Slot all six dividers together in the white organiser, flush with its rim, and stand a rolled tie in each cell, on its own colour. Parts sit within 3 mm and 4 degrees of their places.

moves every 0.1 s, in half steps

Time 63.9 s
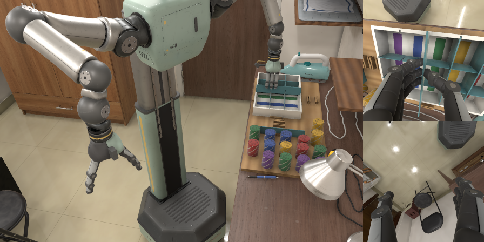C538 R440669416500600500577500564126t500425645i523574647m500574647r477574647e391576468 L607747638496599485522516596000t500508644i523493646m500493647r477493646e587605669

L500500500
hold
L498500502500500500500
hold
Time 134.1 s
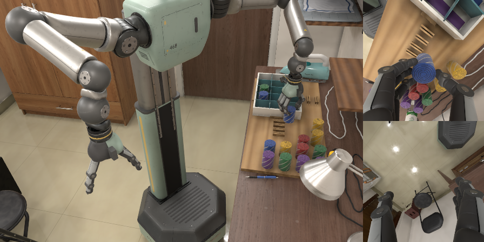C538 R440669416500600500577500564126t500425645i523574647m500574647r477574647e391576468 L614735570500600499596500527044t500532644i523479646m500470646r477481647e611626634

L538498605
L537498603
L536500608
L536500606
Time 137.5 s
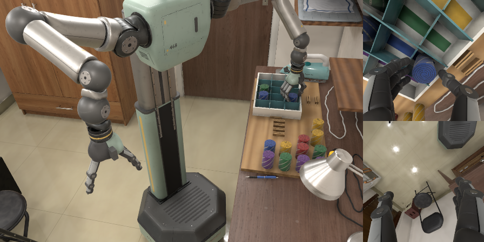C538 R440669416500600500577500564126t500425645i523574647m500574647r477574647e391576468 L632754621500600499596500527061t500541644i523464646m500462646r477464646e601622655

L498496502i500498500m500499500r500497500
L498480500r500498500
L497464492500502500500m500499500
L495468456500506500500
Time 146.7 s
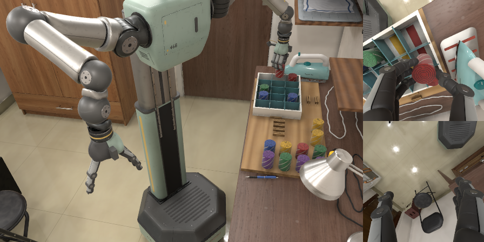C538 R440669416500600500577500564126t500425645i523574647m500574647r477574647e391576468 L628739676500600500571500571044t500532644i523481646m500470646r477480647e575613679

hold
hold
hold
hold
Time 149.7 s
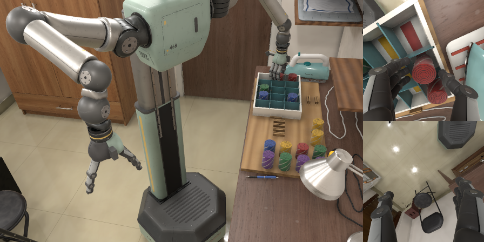C538 R440669416500600500577500564126t500425645i523574647m500574647r477574647e391576468 L627754676500600500571500571061t500541645i523464647m500463646r477464647e584619672

L497460494m500499500
L493458459t500499500
L491468418
L491480394
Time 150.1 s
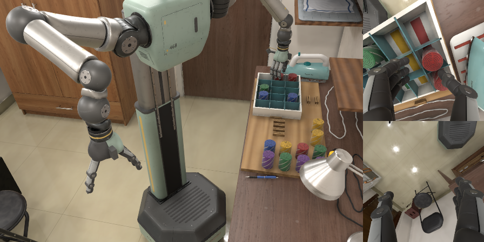C538 R440668416500600499577500564126t500425645i523574647m500574647r477574647e391576468 L627746667500600500571500571060t500540645i523462647m500462646r477462647e580615675

L490492390e513510492
L490498388
L490500390
L488502392
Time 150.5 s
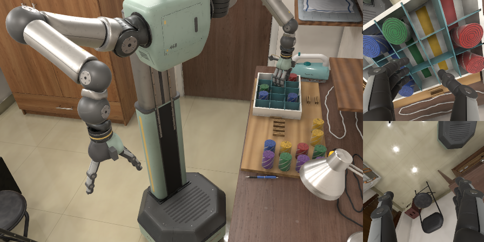C538 R440669416500600500577500564126t500425645i523574647m500574647r477574647e391576468 L625745643500600500571499571060t500540645i523462647m500462646r477462647e585617672

L488500392
L488500392
L490500390
L490500390
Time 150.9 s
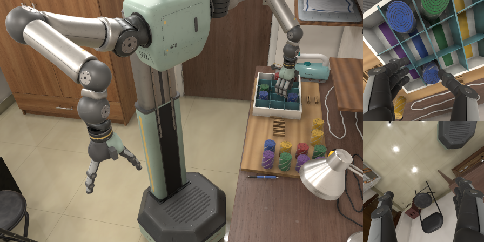C538 R440669416500600500577500564126t500425645i523574647m500574647r477574647e391576468 L622746619500600500571499571060t500540645i523462647m500462646r477462647e595619663

L490500390
L488500392
L488500390
L488500392e547510417
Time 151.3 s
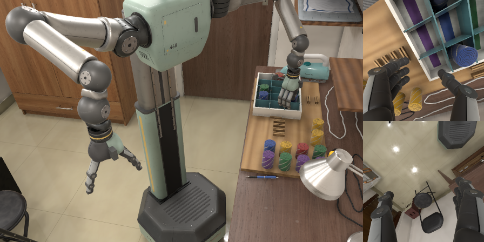C538 R440669416500600500577500564126t500425645i523574647m500574647r477574647e391576468 L620746595500600500571499571060t500540645i523462647m500462646r477462647e606623647

L490500392e544506410
L490498392
L488500392
L488500392
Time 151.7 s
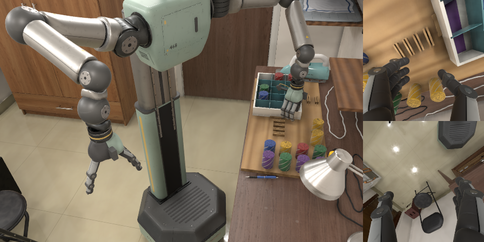C538 R440669415500600500577500564126t500425645i523574647m500574647r477574647e391576468 L618746571500600500571499571060t500540645i523462647m500462646r477462647e614625627

L488500392
L488500392498500500500
L488500392e506510400
L490498390e500506391
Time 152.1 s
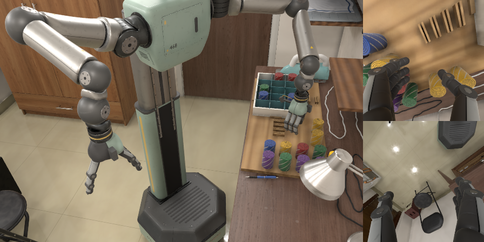C538 R440669415500600500577500564126t500425645i523574647m500574647r477574647e391576468 L616747547500600500571500571060t500540645i523462647m500462646r477462647e617628606

L490498390e493512394
L489500394e485514397
L489500394e477516398
L491498394e471516397
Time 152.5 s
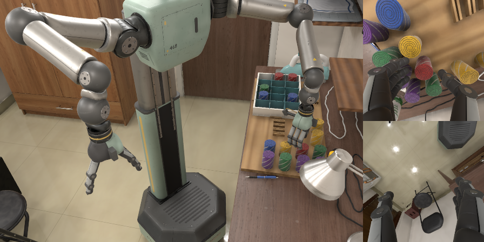C538 R440669415500600500577500564126t500425645i523574647m500574647r477574647e391576468 L614747523500600500571500571060t500540645i523462647m500462646r477462647e614631583

L489500396
L493500422
L495498446
L498498476
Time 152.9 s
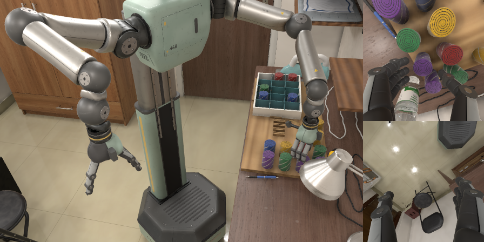C538 R440669415500600500577500564126t500425645i523574647m500574647r477574647e391577469 L612747505500600500571500571060t500540645i523462647m500462646r477462647e607633566

hold
hold
hold
hold
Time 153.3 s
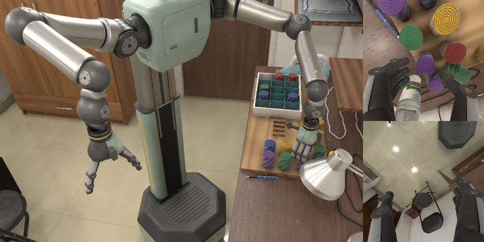C538 R440669416500600500577500564126t500425645i523574647m500574647r477574647e391577469 L612747504500600500571500571060t500540645i523462647m500462646r477462647e607633566

hold
hold
hold
L501498506
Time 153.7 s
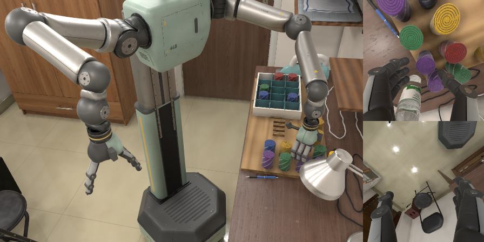C538 R440669415500600500577500564126t500425645i523574647m500574647r477574647e391577469 L612747504500600500571500571060t500540645i523462647m500462646r477462647e607633566

hold
hold
hold
L501514504
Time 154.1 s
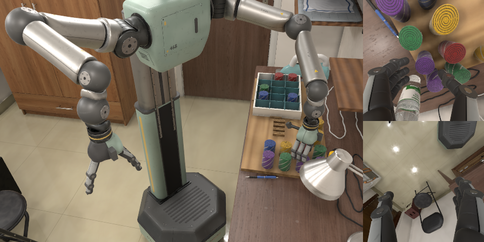C538 R440669415500600500577500564126t500425645i523574647m500574647r477574647e391577469 L612747504500600500571500571060t500540645i523462647m500462646r477462647e607633566

L501528508
L501534508
L503530504
L498518502
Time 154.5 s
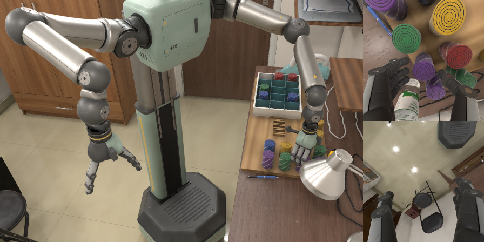C538 R440669415500600500577500564126t500425645i523574647m500574647r477574647e391577469 L613754505500600500571500571060t500540645i523462647m500462646r477462647e605638565

L498506502
hold
L501500504t500498500i500502500m500502500r500502500
Lt500495500i500505500m500505500r500505500
hold
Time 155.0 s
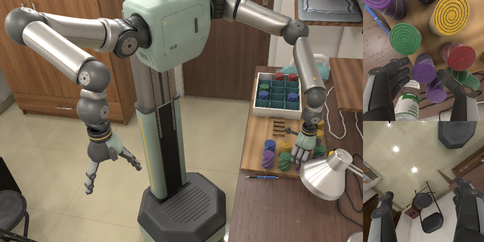C538 R440669415500600500577500564126t500425645i523574647m500574647r477574647e391577469 L612755505500600500571500571058t500539645i523464647m500463646r477464647e605638565

Lt500495500i500505500m500505500r500505500
Lt500495500i500505500m500505500r500505500
Lt500495500i500505500m500505500r500505500
Lt500495500i500505500m500505500r500505500
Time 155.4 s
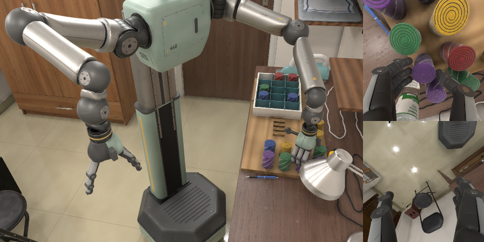C538 R440669415500600500577500564126t500425645i523574647m500574647r477574647e391577469 L613755505500600500571500571047t500534645i523469647m500469647r477470647e605638565

Lt500501500i500505500m500500501r500505500
Lt500501500i500505500m500499500r500505500
Li500505500r500505500
Li500505500m500500499r500505500
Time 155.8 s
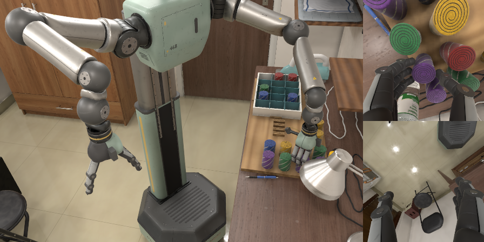C538 R440669415500600500577500564126t500425645i523574647m500574647r477574647e391577469 L613755505500600500571500571048t500534645i523475647m500468647r477475647e605638565

Li500505500r500505500
Li500505500r500505500
Li500505500r500506500
Li500501500r500501500
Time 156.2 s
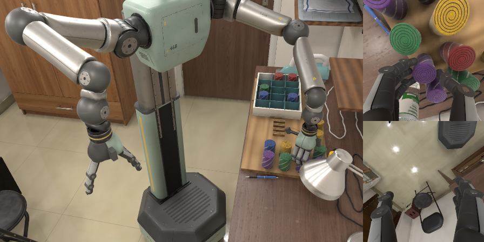C538 R440669415500600500577500564126t500425645i523574647m500574647r477574647e391577469 L612755505500600500571500571049t500535645i523480647m500468646r477480647e605638565

Lt500492499i500502499m500503500r500502499
Lt500485497i500505498m500506499r500504498
Lt500481495i500508497m500508498r500508497
L498496502t500484496m500507499
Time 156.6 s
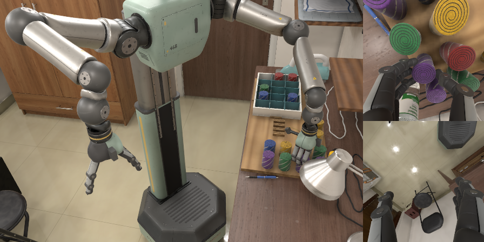C538 R440669415500600500577500564126t500425645i523574647m500574647r477574647e391577469 L613755505500600500571500571044t500532645i523480646m500470646r477480647e605638565

L498480502t500484496i500510497m500509499r500510497
L500456502
L500426502
L501408508e519444519
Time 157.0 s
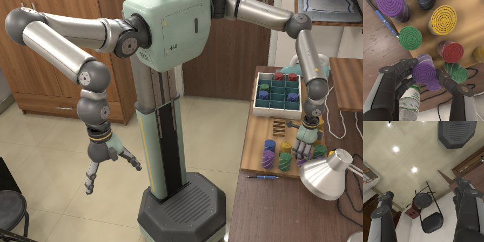C538 R440669415500600500577500564126t500425645i523574647m500574647r477574647e391577469 L612743505501600500571500571044t500532645i523480646m500470647r477480647e608633567

L503416532e525444539
L507436558
L512470585
L517490601
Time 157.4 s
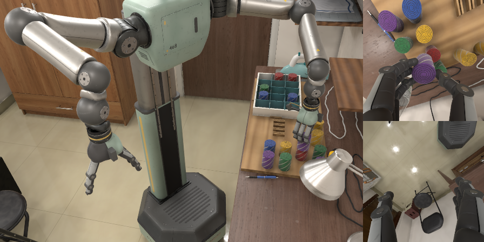C538 R440669415500600500577500564126t500425645i523574647m500574647r477574647e390576468 L614732518501600500571500571044t500532645i523480646m500470647r477481647e614624580

L517500607
L517498605
L516498607
L516500607
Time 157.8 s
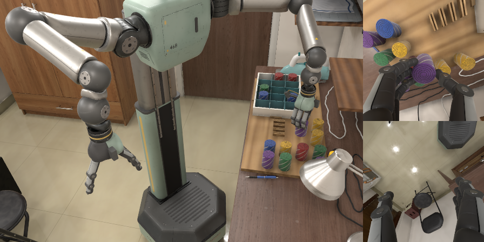C538 R440669415500600500577500564126t500425645i523574647m500574647r477574647e391576468 L618732541500600500571500571044t500532645i523480646m500470647r477481647e617622602

L514500607e496488590
L516500607
L516498607
L516500607
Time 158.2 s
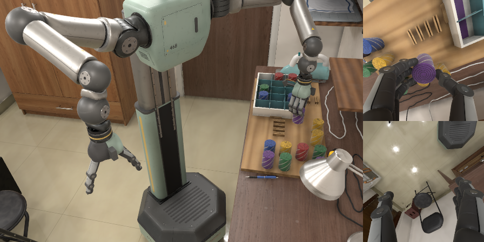C538 R440669415500600500577500564126t500425645i523574647m500574647r477574647e391577468 L622732564500600499571500571044t500532645i523480646m500470647r477481647e615620624

L516500607
L516498607
L513498605
L513500605
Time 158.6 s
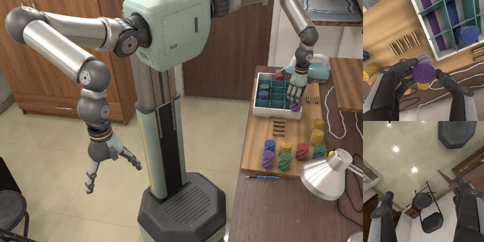C538 R440669416500600500577500564126t500425645i523574647m500574647r477574647e391576468 L625733587500600499571500571044t500532645i523480646m500470647r477481647e607620644

L515506603
L513514593
L508526563502500500500
L503532528
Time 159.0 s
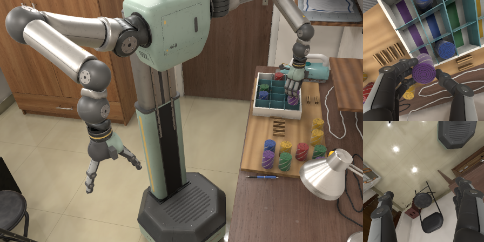C538 R440668416500600499577500564126t500425645i523574647m500574647r477574647e391576468 L628737604500600500571500571044t500532645i523480646m500470647r477481647e600620656

L501522506
hold
hold
hold
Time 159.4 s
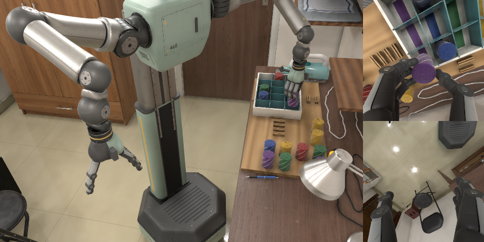C538 R440669415500600500577500564126t500425645i523574647m500574647r477574647e391576468 L628739604500600500571500571044t500532645i523480646m500470647r477481647e601620655

L498498502
hold
hold
L498498498
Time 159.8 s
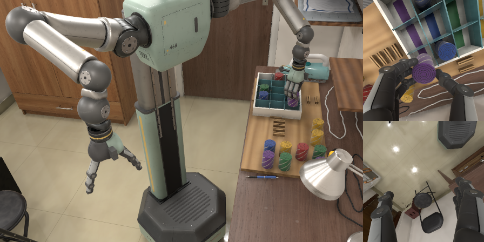C538 R440669416500600500577500564126t500425645i523574647m500574647r477574647e391576468 L628739604500600500571500571044t500532645i523480646m500470647r477481647e601620655

L498498498
hold
hold
L501514504
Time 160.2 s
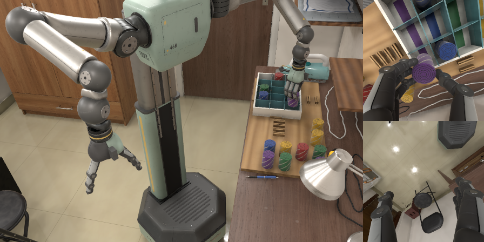C538 R440669416500600500577500564126t500425645i523574647m500574647r477574647e391576468 L628739604500600500571500571044t500532645i523480646m500470647r477481647e601620655

L501534506
L501552504
L498560502
L498548500
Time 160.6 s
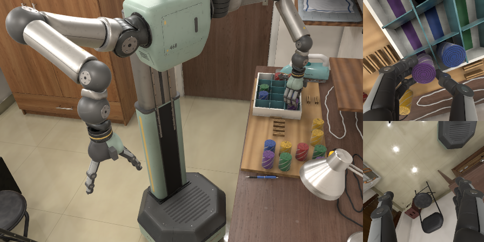C538 R440669416500600500577500564126t500425645i523574647m500574647r477574647e391576468 L628751604500600500571500571044t500532645i523480646m500470647r477481647e604623649

L498528500
L498512502
L496504503t500488497i500507498m500507498r500507498
Lt500496499i500502499m500502499r500502499
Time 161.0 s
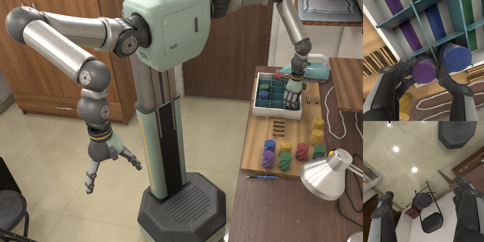C538 R440669416500600500577500564126t500425645i523574647m500574647r477574647e391576468 L628754604500600500571500571044t500532645i523480646m500470646r477481647e606624647

L498500500t500501500i500499500m500499500r500499500
hold
Li500499500m500499500r500499500
Lt500501500i500499500m500499500r500499500
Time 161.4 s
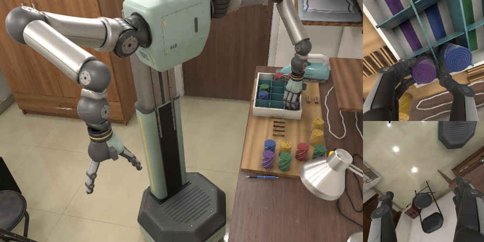C538 R440669416500600500577500564126t500425645i523574647m500574647r477574647e391576468 L628754604500600500571500571048t500534645i523479646m500469646r477479647e606624647

Lt500502500i500496500m500497500r500497500
Lt500507500i500490500m500493500r500490500
Lt500509500i500485500r500485500
Lt500506500m500496500
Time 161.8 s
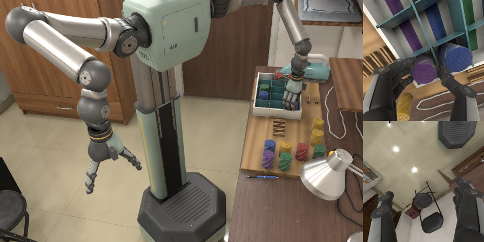C538 R440669416500600500577500564126t500425645i523574647m500574647r477574647e391576468 L628754604500600500571500571059t500540645i523468647m500463646r477469647e606624647

Lt500502500i500493500m500499500
Lt500498500m500501500r500497500
L498496502t500499500i500497500m500499500r500497500
L498480502t500499500i500498500
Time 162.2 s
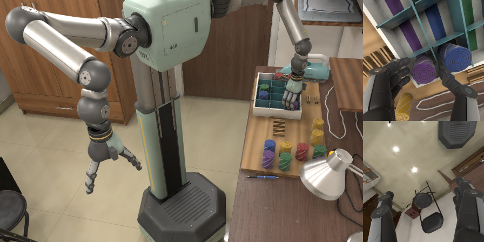C538 R440669416500600500577500564126t500425645i523574647m500574647r477574647e391576468 L628753604500600500571500571060t500541645i523463647m500463646r477463647e606624647

L499464494t500499500
L494458464
L489462431
L487478407
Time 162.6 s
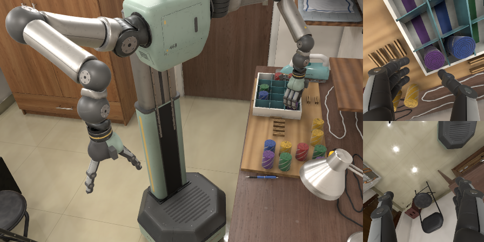C538 R440668416500600499577500564126t500425645i523574647m500574647r477574647e391576468 L627745594500600500571500571060t500540645i523463647m500462646r477462647e606623647

L487494397500500500500
L485502397
L485502399
L483502399
